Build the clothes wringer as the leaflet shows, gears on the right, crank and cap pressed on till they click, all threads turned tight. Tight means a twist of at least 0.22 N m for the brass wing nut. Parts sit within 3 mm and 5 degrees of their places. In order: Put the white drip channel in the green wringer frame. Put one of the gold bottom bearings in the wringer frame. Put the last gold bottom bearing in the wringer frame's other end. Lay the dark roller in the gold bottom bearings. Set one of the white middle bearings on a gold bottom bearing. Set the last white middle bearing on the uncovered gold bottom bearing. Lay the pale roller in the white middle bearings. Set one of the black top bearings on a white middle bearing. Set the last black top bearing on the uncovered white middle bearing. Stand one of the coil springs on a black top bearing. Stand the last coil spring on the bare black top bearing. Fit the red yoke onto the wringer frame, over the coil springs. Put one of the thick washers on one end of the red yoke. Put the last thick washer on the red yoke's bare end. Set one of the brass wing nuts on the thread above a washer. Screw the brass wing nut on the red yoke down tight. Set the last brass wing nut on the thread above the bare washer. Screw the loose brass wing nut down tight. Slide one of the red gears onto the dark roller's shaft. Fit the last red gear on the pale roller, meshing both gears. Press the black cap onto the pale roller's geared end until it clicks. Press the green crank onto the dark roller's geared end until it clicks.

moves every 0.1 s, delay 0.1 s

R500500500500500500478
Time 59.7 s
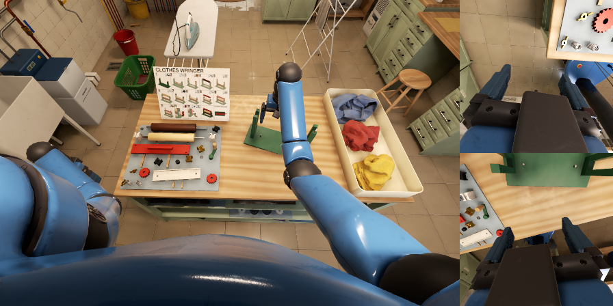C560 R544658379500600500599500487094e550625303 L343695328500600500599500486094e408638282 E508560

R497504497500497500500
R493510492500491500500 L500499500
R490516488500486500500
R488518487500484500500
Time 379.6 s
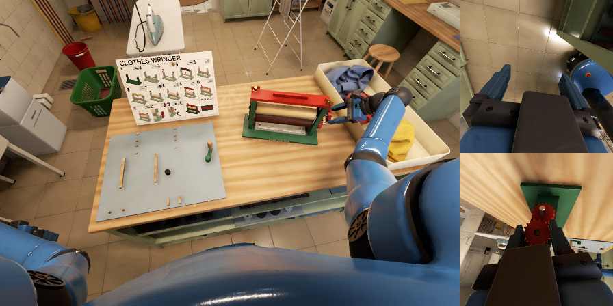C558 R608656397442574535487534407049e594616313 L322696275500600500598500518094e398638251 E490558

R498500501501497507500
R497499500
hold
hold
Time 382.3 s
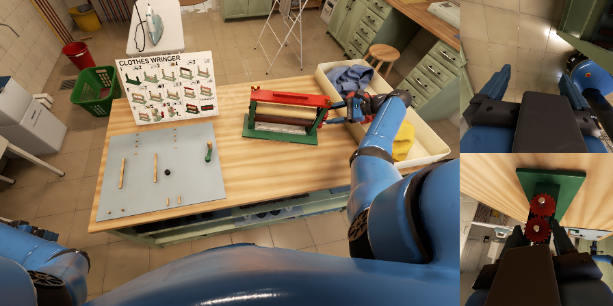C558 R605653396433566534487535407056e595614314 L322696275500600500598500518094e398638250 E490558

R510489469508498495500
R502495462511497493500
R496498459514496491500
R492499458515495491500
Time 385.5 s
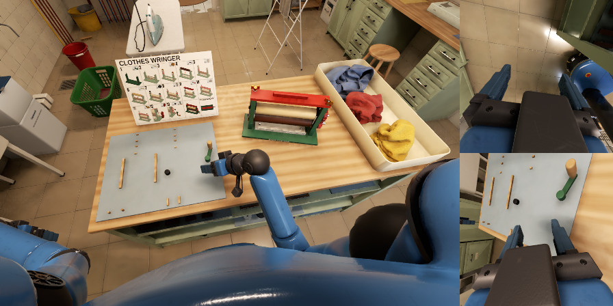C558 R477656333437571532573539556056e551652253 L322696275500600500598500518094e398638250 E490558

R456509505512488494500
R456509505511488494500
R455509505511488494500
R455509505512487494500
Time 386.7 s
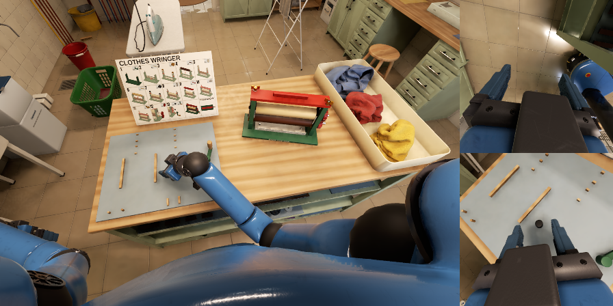C558 R437665337438571533548501588056e532649270 L322696275500600500598500518094e398638250 E490558

hold
R500500501
hold
hold
R500500500
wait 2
R493511504501500500480
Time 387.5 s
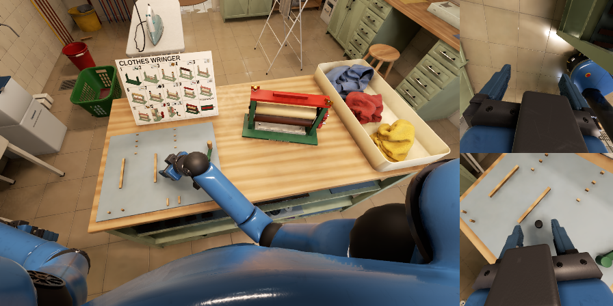C558 R437665338438571533548501588056e532649270 L322696275500600500598500518094e398638250 E490558

R485523509
R483526509
R486524508
R491519505
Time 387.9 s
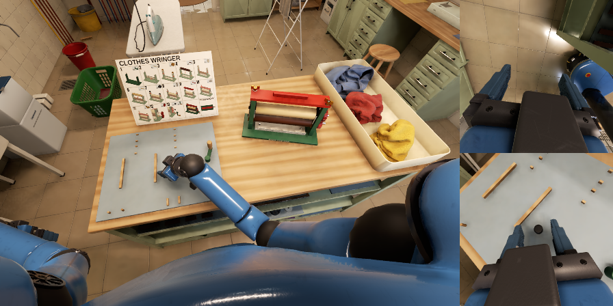C558 R432673341438571534548500588046e529648272 L322696275500600500598500518094e398638250 E490558

R496514502
R499512500
R501511499
R501507499
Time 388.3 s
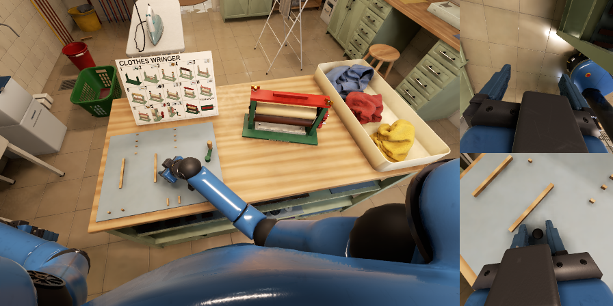C558 R430680342438571534548500588036e528648273 L322696275500600500598500518094e398638250 E490558

R500502500
hold
hold
R500500500501500500477
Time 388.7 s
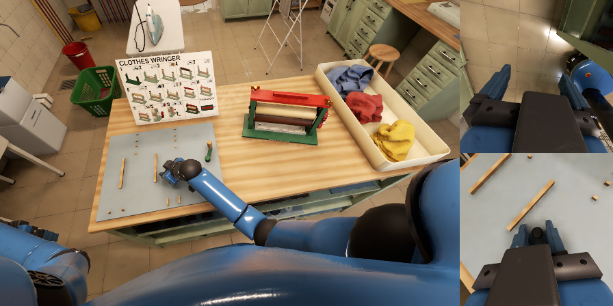C558 R430682342438571534548500588036e529648272 L322696275500600500598500518094e398638250 E490558

hold
hold
hold
hold
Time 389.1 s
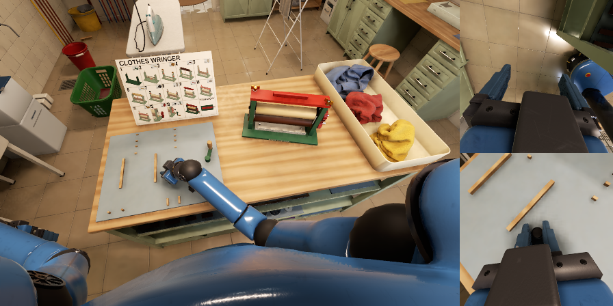C558 R430682342438570535548499588022e529648272 L322696275500600500598500518094e398638250 E490558

hold
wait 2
R503486500499501501500
R509473501498503501500
R523473502495507503500
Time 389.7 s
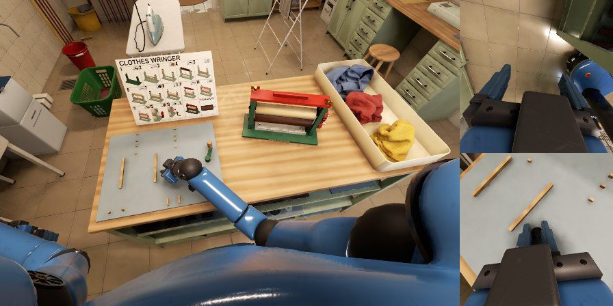C558 R431678342438570535549501587021e529648272 L322696275500600500598500518094e398638250 E490558

R538477504491511505500
R545478504490513506500
R546478504490514506500
R546479505490515506500
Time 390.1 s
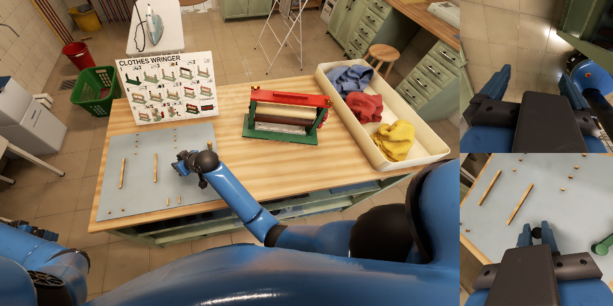C558 R447667343439570536562515577021e536650269 L322696275500600500598500518094e398638250 E490558

R546479505490515506500
R545479504489514506500
R546479505489514506500
R546480505490514506500
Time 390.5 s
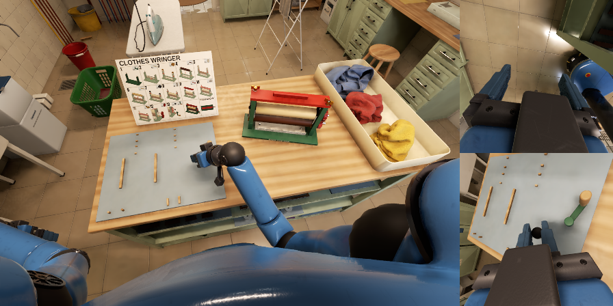C558 R468658346440570538575533557021e543651265 L322696275500600500598500518094e398638251 E490558

R546479505490514506500
R546480505490514506500
R546482506490514506500
R546484507489515506500
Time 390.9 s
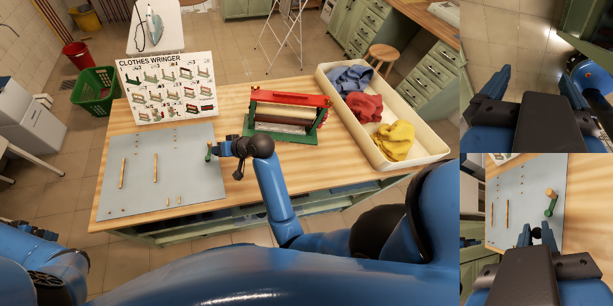C558 R488648348442571540581547534021e547652263 L322696275500600500598500518094e398638250 E490558

R546486508490515506500
R547488509490514506500
R547490510490514506500
R547492511490515506500
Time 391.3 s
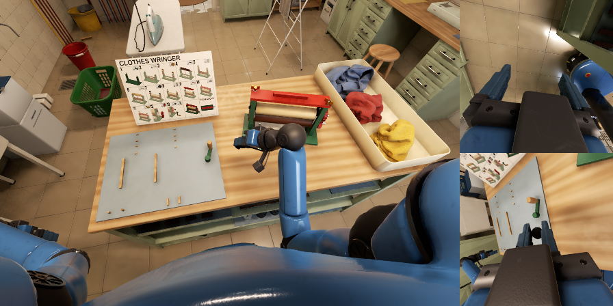C558 R509642351444572541581559508021e549652265 L322696275500600500598500518094e398638250 E490558

R547494512490515506500
R547497513491515507500
R547499513491515507500
R547499514491514506500
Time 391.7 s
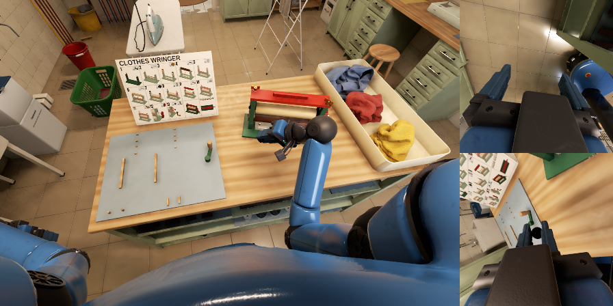C558 R529640357446572543573566481021e552651271 L322696275500600500598500518094e398638250 E490558

R547500514491514506500
R547500514491515506500
R547500514491515506500
R547500514491515506500
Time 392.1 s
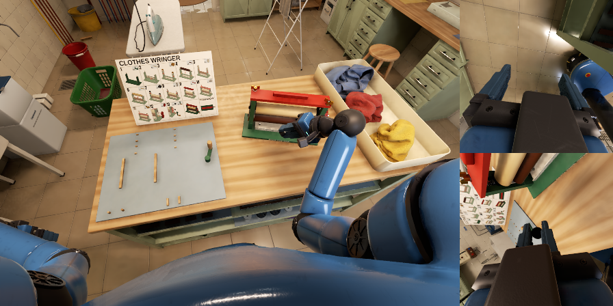C558 R550640363448573545559568457021e558649278 L322696275500600500598500518094e398638250 E490558

R547500514491515506500
R547500514491515506500
R548500514491515506500
R548500514492515506500
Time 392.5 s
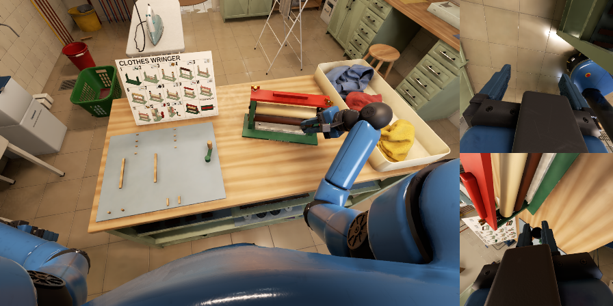C558 R572640370451574546540566436021e567645286 L322696275500600500598500518094e398638250 E490558

R547500514492515506500
R546502515491515506500
R544505517490514506500
R540510521490513506500
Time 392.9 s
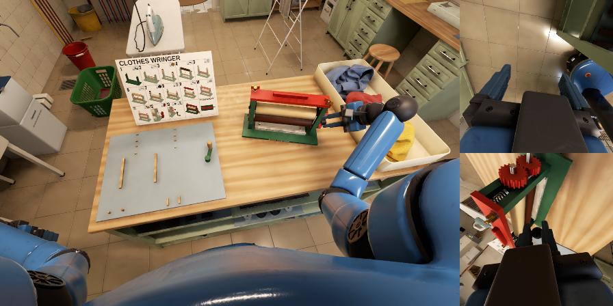C558 R593641376454576546517558421021e578639294 L322696275500600500598500518094e398638251 E490558

R537515525489513506500
R532520530488512507500
R527524532488510507500
R519524529490508505500
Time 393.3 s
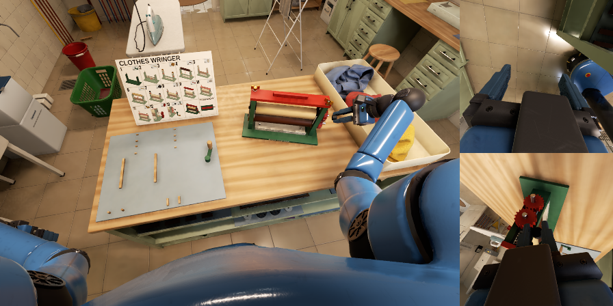C558 R608649388453578540496543410021e588629303 L322696275500600500598500518094e398638251 E490558

R512520524492506503500
R505511513
R500503504
hold
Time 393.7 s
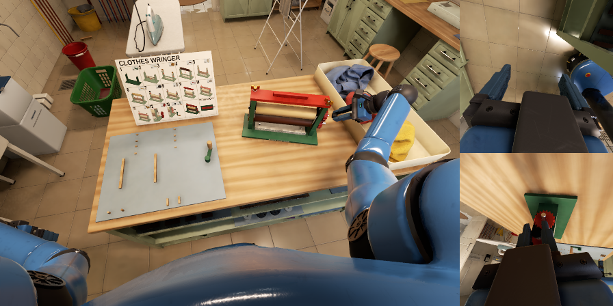C558 R613656396452580536488534407021e593617312 L322696275500600500598500518094e398638250 E490558

R499500500500500500500
hold
R499500500
R494498500500500501500
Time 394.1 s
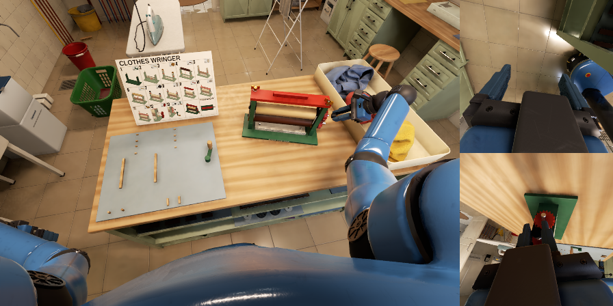C558 R613656397452580536488534407021e593618312 L322696275500600500598500518094e398638250 E490558

R489497499
R490497499500500501500
R494499500
R496500501
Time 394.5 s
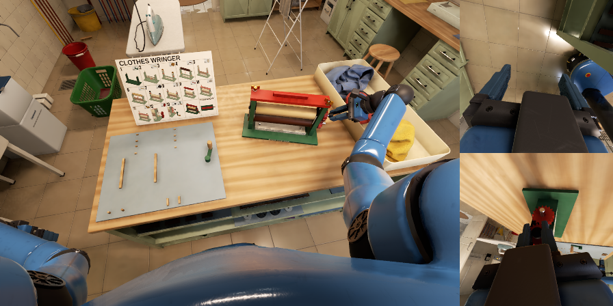C558 R609655396451579536487534407021e591620311 L322696275500600500598500518094e398638251 E490558

R497501501
R497502501
R497502501
R497503501
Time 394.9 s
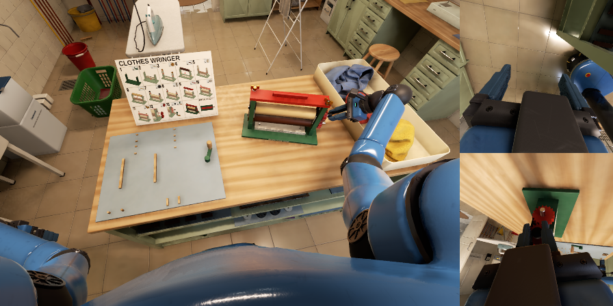C558 R608655397451579536487534407021e590620311 L321696275500600500598500518094e397638250 E490558

R498503501500499501500
R499503501501498506500
R499503501502496511500
R499503501502495513500
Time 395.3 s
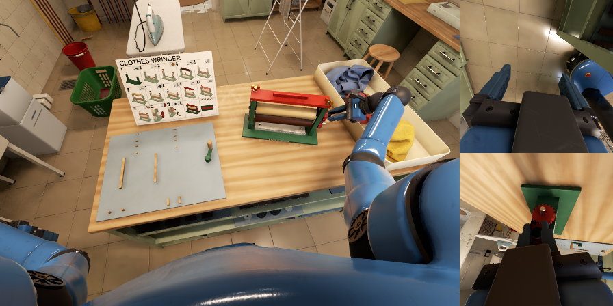C558 R608656398445575535487534407021e592618313 L322696275500600500598500518094e398638251 E490558

R499502500501495512500
R499501500501497507500
R500500500
hold
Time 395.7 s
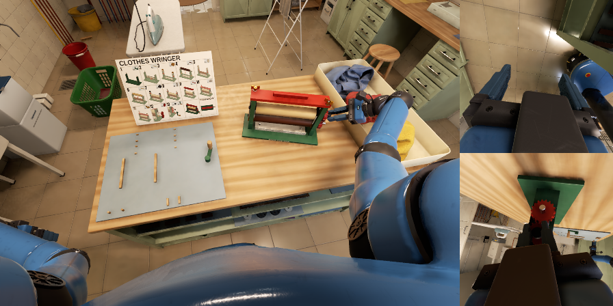C558 R607656397432566533487534407021e597610315 L322696275500600500598500518094e398638250 E490558

hold
R497500500
R495500501
R493500501
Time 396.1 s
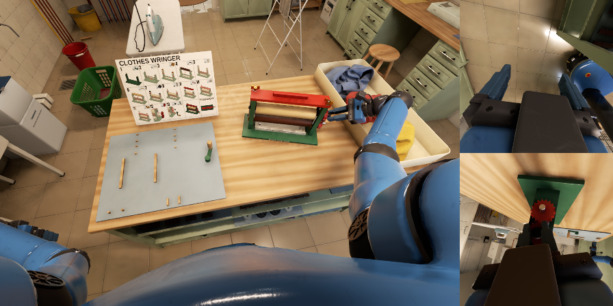C558 R606656397433566534487534407021e597611315 L322696275500600500598500518094e398638250 E490558

R491500501
R488500502
R486500502
hold
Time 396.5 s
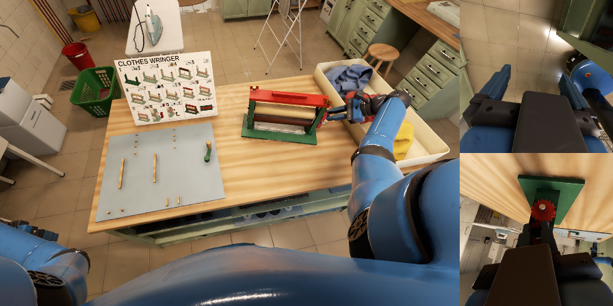C558 R605656398434567534487535407021e595613315 L321696275500600500598500518094e397638251 E490558

hold
hold
hold
R493500501
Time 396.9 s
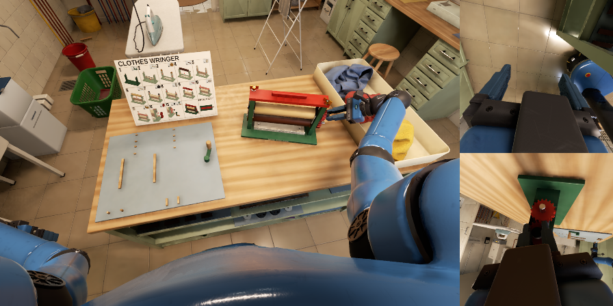C558 R604656398434567534487535407021e594614314 L321695275500600500598500518094e396638251 E490558

R499500500
R504500499
R508500499
R508500499
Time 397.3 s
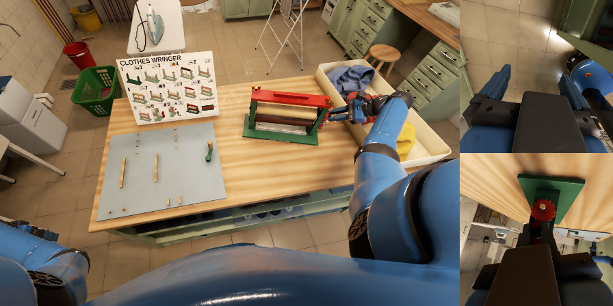C558 R607656397433566533487534407021e598611315 L322696275500600500598500518094e398638251 E490558

hold
hold
hold
R502500500
